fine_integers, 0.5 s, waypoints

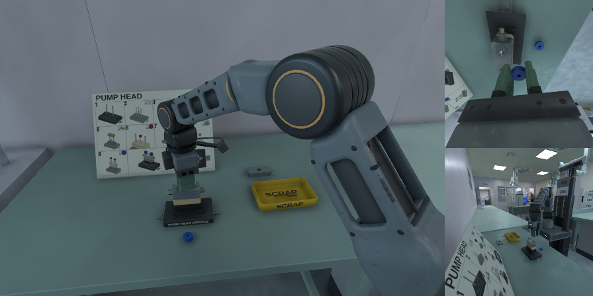R 452 331 144, 0 0 -100, -95 -31 0, 24. Base. Camera -86 253 544, 87 -3 -49, -5 -100 -2
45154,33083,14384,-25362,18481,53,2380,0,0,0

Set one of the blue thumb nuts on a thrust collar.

47684,35618,14585,-31184,3128,-54,0,0,0,3
